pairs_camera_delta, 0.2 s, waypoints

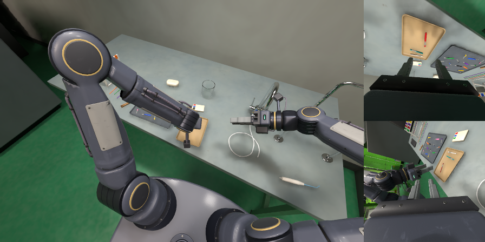R 206 1 579, -84 1 54, 53 21 82, 22. L 31 14 710, 7 8 99, -99 -10 8, 60. Camera 715, 0 -57 -82

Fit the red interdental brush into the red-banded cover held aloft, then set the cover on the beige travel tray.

done
